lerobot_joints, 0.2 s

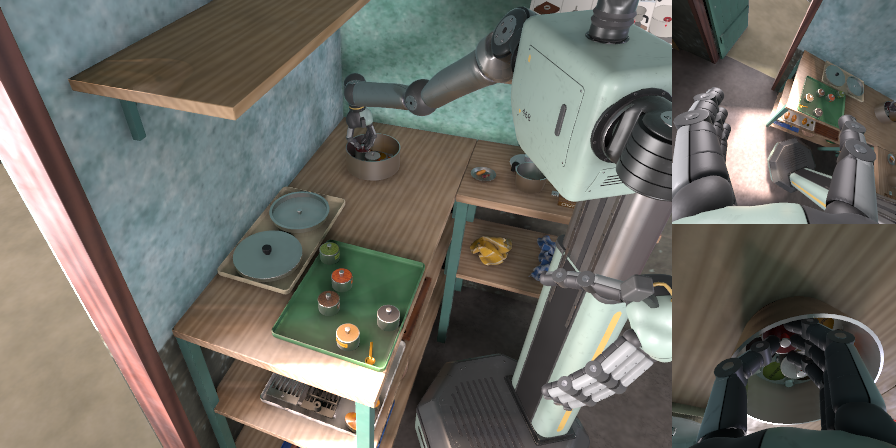R joints 28 36 49 36 41 -81 75, 323 -769 62, -10 -1 -99, -99 -12 10, 10, tips 0 -14 145, 23 9 145, 0 14 147, -23 9 145. L joints 95 132 -65 133 -61 37 -168, 332 447 526, 66 -40 -64, -30 -92 27, 126, tips 0 76 145, 23 -74 147, 0 -74 147, -23 -74 147. Torso joints 911. Base. Camera 637 773 1026, -10 -75 -65, -99 16 -4
{"right_j1.pos": 28.0, "right_j2.pos": 36.1, "right_j3.pos": 48.9, "right_j4.pos": 36.3, "right_j5.pos": 41.4, "right_j6.pos": -80.9, "right_j7.pos": 74.6, "right_grip.pos": 8, "right_thumb_x.pos": 0.0, "right_thumb_y.pos": -13.6, "right_thumb_z.pos": 145.0, "right_index_x.pos": 23.0, "right_index_y.pos": 9.3, "right_index_z.pos": 145.3, "right_middle_x.pos": 0.0, "right_middle_y.pos": 14.5, "right_middle_z.pos": 147.4, "right_ring_x.pos": -23.0, "right_ring_y.pos": 9.3, "right_ring_z.pos": 145.3, "left_j1.pos": 94.6, "left_j2.pos": 132.0, "left_j3.pos": -65.0, "left_j4.pos": 133.2, "left_j5.pos": -60.8, "left_j6.pos": 36.9, "left_j7.pos": -168.4, "left_grip.pos": 100, "left_thumb_x.pos": 0.0, "left_thumb_y.pos": 75.8, "left_thumb_z.pos": 144.9, "left_index_x.pos": 23.0, "left_index_y.pos": -74.1, "left_index_z.pos": 146.5, "left_middle_x.pos": 0.0, "left_middle_y.pos": -74.1, "left_middle_z.pos": 146.5, "left_ring_x.pos": -23.0, "left_ring_y.pos": -74.1, "left_ring_z.pos": 146.5, "t1.pos": 911.4, "forward.pos": 0.0, "left.pos": 0.0, "turn_left.pos": 0.0}

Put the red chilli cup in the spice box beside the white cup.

{"right_j1.pos": 27.1, "right_j2.pos": 36.0, "right_j3.pos": 47.5, "right_j4.pos": 39.0, "right_j5.pos": 43.5, "right_j6.pos": -83.7, "right_j7.pos": 73.2, "right_grip.pos": 9, "right_thumb_x.pos": 0.0, "right_thumb_y.pos": -13.8, "right_thumb_z.pos": 145.2, "right_index_x.pos": 23.0, "right_index_y.pos": 10.8, "right_index_z.pos": 145.3, "right_middle_x.pos": 0.0, "right_middle_y.pos": 15.5, "right_middle_z.pos": 147.4, "right_ring_x.pos": -23.0, "right_ring_y.pos": 10.7, "right_ring_z.pos": 145.3, "left_j1.pos": 94.6, "left_j2.pos": 132.1, "left_j3.pos": -65.0, "left_j4.pos": 133.1, "left_j5.pos": -60.8, "left_j6.pos": 36.9, "left_j7.pos": -168.4, "left_grip.pos": 100, "left_thumb_x.pos": 0.0, "left_thumb_y.pos": 75.8, "left_thumb_z.pos": 144.9, "left_index_x.pos": 23.0, "left_index_y.pos": -74.1, "left_index_z.pos": 146.5, "left_middle_x.pos": 0.0, "left_middle_y.pos": -74.1, "left_middle_z.pos": 146.5, "left_ring_x.pos": -23.0, "left_ring_y.pos": -74.1, "left_ring_z.pos": 146.5, "t1.pos": 911.5, "forward.pos": 0.0, "left.pos": 0.2, "turn_left.pos": 0.0}
